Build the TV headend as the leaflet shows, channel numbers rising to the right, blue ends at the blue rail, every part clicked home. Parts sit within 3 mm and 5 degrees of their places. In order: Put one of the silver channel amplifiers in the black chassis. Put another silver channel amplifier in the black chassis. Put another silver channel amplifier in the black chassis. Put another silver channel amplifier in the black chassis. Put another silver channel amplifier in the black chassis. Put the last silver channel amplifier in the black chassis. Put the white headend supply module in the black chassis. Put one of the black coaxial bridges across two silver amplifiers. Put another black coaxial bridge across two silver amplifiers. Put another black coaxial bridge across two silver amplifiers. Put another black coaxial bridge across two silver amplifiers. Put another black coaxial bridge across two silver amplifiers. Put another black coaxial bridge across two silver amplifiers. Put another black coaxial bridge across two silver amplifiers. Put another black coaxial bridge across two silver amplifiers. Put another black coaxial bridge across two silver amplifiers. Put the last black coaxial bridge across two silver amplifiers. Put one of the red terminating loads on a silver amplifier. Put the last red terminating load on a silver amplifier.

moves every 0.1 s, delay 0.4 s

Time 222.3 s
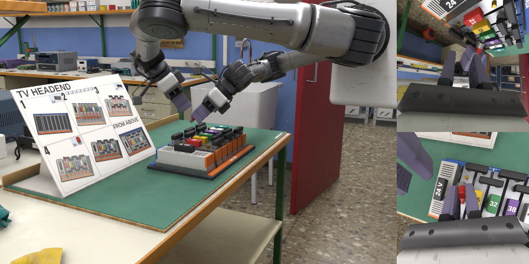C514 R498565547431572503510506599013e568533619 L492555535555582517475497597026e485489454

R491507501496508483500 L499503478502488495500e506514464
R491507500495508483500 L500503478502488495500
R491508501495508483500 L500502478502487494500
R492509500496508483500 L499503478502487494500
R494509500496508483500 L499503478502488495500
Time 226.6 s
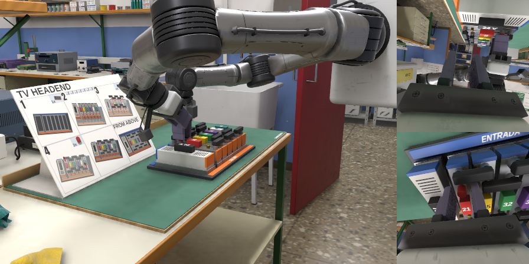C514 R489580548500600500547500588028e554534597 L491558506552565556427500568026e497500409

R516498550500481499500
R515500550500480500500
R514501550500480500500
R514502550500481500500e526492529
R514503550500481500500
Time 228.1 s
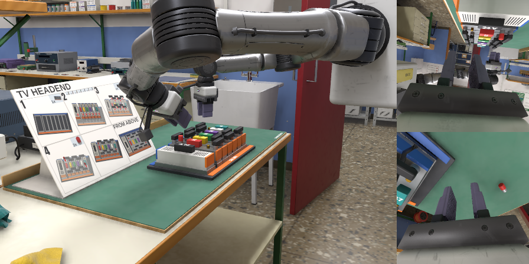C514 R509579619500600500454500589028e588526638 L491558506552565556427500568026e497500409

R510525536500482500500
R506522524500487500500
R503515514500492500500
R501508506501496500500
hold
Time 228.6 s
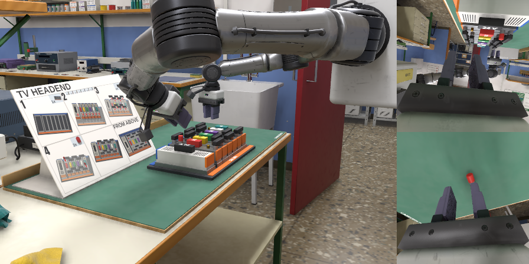C514 R515586642500600500428500569028e595526641 L491558506552565556427500568026e497500409

hold
hold
R499506499500500501500
R498512498499499501500
R498516498
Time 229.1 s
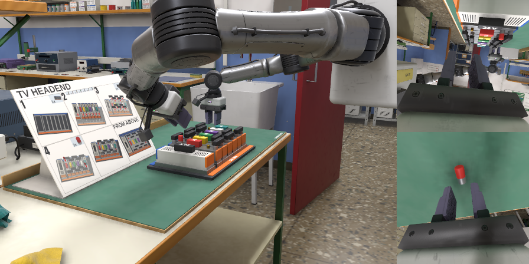C514 R517594652500600500417500555028e595529641 L491558506552565556427500568026e497500409

R499515499500500500500
R500509500
hold
hold
R500500500
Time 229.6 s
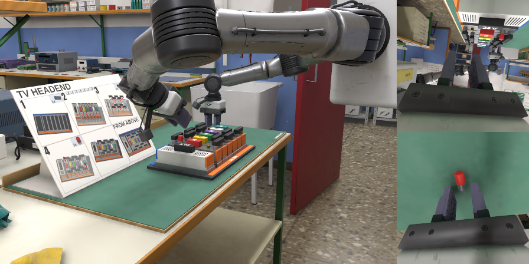C514 R516598651500600499416500555028e594531640 L491558506552565556427500568026e497500409

R500500500500500500479 L500500500500500500509
hold
hold
hold
hold
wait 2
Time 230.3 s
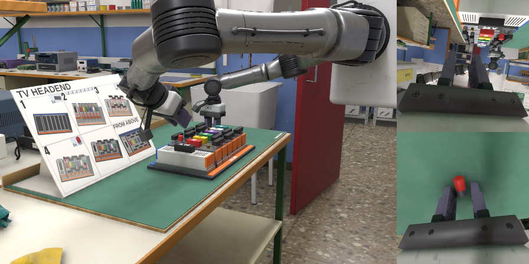C514 R516601651500600500416500555028e594532639 L491558506552565556427500568026e497500409

hold
L500500501
R500496499 L501499505
R500490496499500501500 L503499511
R500481487496501504500 L507498521499500501500
R500474475492502506500 L510497530498500502500e488492526
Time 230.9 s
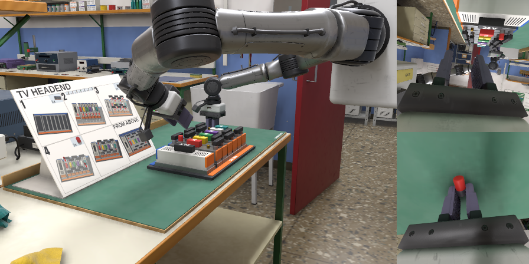C514 R516601651500600500416500555014e594532639 L491558506552565556427500568035e497500409

R500472463489502508500 L511496535498500502500e487488531
R500473454487503510500e521495510 L510496536498500502500
R500475450486503510500 L511496535498500502500
R500475448486503510500 L512496536498500502500
R500477448486503510500 L511497536498500502500
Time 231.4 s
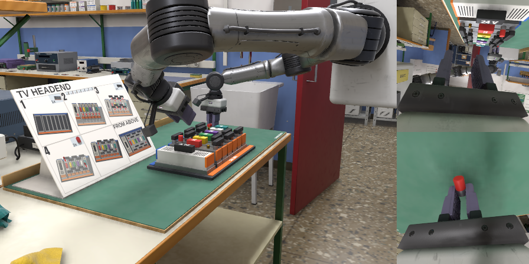C514 R516593646495600494417499556014e598530642 L494557515551566555427500568035e493498416

R500477447486503511500 L510497536498500502500
R499478447487503511500 L511497536498500502500
R499479447487503511500 L511497536498500502500e497487540
R499480447486503510500e504507499 L511497536498499502500e498488539
R498481447486502510500e501508497 L511498536498499502500e500491538
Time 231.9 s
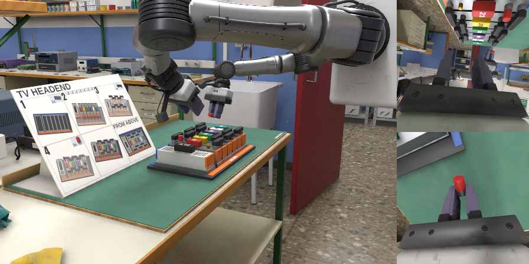C514 R517580619476593472421498561014e608529645 L500555534549570552427500568035e487494434

R497482448487502510500e498511495 L512499536498500502500
R497485451488503510500e496513494 L512500535498500503500
R497490464491502508500 L512503531
R498495477494501505500 L512506527499500501500
R498498489 L510510519
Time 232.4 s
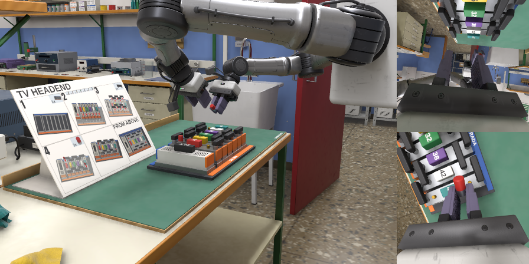C514 R517568591457577453425499566014e611533645 L505554554546574549427501568035e485489455

L508510512500500501500
L505509506
L503506504
hold
hold
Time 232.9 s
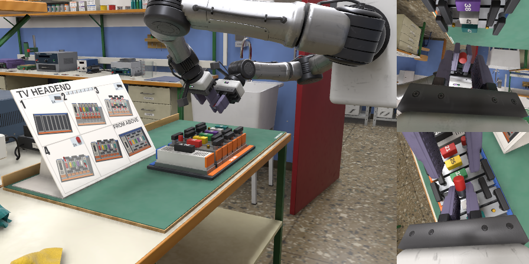C514 R516563574448564444427500568014e609538642 L511555569544576547427500568035e487488473

hold
hold
L500500500500500500472
hold
hold
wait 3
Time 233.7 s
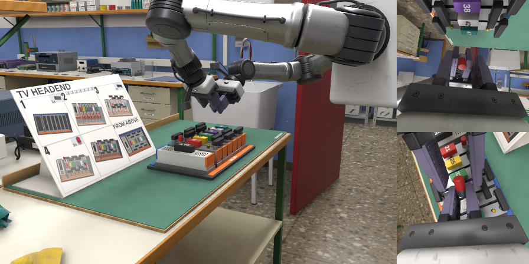C514 R515563574448564444427500568014e609538642 L513559571544577547427500568035e487489476

hold
R500500500499500500500
hold
hold
R500500500500500500512
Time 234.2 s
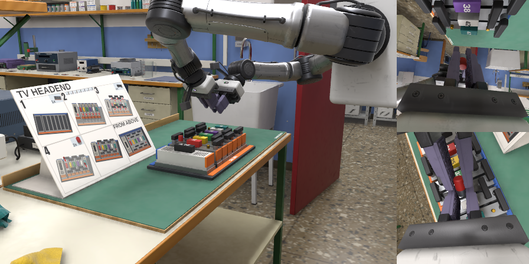C514 R515563574448564444427500568014e609538642 L513559571544577547427500568013e487489476

hold
hold
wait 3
R501499500
R503497503 L500501499
R505494506 L499502498
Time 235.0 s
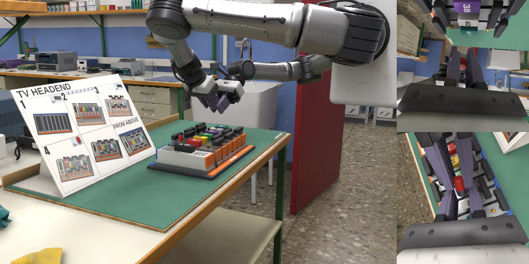C514 R515563574448564444427500568025e609538642 L513559572544577547427500568013e487489476

R510490511 L498505497500501501500
R513487514 L498507497499504502500
R514490517 L502508499499508504500
R513495516 L506507502499512507500
R513498516 L509507503499515509500
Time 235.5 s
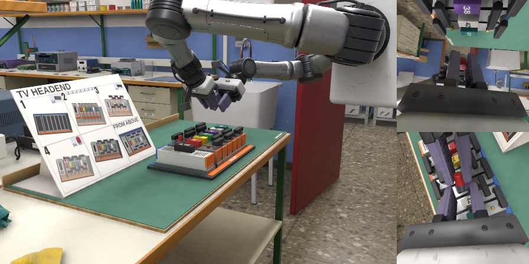C514 R517562576448564444427500568026e611537643 L513559571544577547427500568013e487489475

R512500516 L510506504499516510500e507493521
R512501516 L510506506498517510500
R512501515 L510505506498517510500
R512501515 L511506506498517510500
R512501516 L511506506499516510500
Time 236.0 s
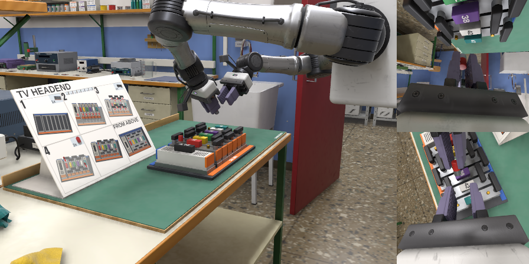C514 R524558585448564444427500568026e621533647 L515563571543582537442493581013e488491479

R512502516 L510506506499516510500
R512502516 L510505505498517510500
R512502515 L510505505498517510500
R512501515 L509505506499516510500e513493522
R511501516 L509506506499516510500e514492522
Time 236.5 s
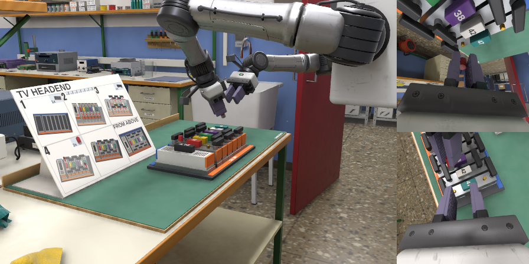C514 R530559593448564444427500568026e630530649 L521567574536591522472488595013e493488491

R511502516 L509506506498517510500
R512502516 L510506506498517510500
R513502516 L509506506499516510500
R512502516 L508507506499516510500
R511502515 L508508506498516510500
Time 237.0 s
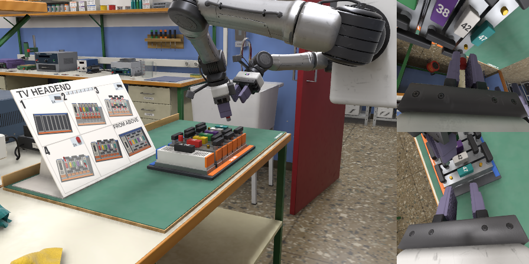C514 R537559602448564444427500568026e639527649 L526570578523597509505489599013e499485502

R511502515 L507509505498515509500
R511501514 L505510504499513508500
R508501510 L502509502500509505500e504508507
R505501506 L501506501500505503500e499509501
R502500503 L500503500e498508500
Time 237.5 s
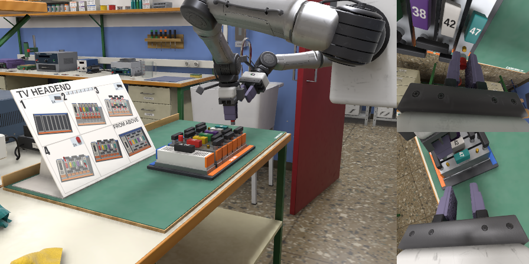C514 R542560610448564444427500568026e647524649 L530573581508600502534495594013e506484513

Le499503500
hold
hold
hold
hold
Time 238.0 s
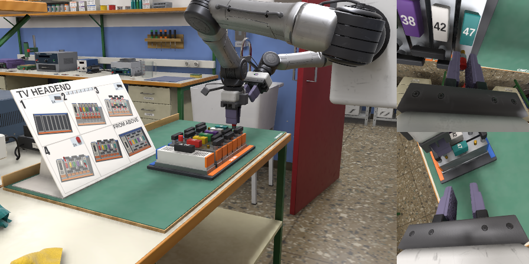C514 R546561614448564444427500568026e651522649 L531577582499600500547500588013e508487516

L500502500
L500504500
L500506500
L500507501e498510500
L500509500e497514500
L500511500e497516500
L500511500
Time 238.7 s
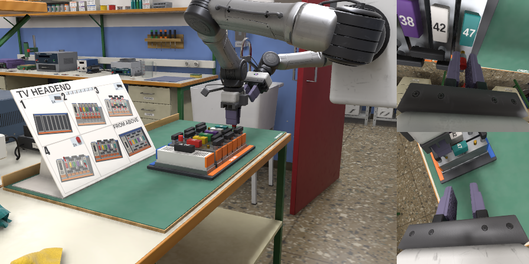C514 R546561614448564444427500568026e651522649 L531578582499600500547500588013e508488517

L500514499
L500515499
L500513500
L500507500
R501500500 L500500500
